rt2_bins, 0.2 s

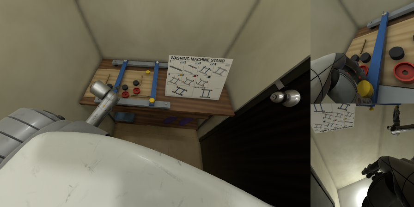R 79 -291 192, 44 -35 82, 52 85 9, 104, tips 9 -10 133, 25 112 135, 7 113 135, -11 113 131. L 409 494 82, 1 -1 -100, -57 -82 0, 40, tips 14 -22 134, 26 -78 135, 6 -78 136, -11 -45 63. Base. Camera 113 26 718, 49 20 -85, 38 -93 0

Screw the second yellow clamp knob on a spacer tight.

0 129 128 128 128 128 128 0 128 128 128 128 128 128 128 128 128 128 128 128 128 128 128 129 127 173 162 128 127 128 127 128 128 128 128 128 128 129 131 128 128 128
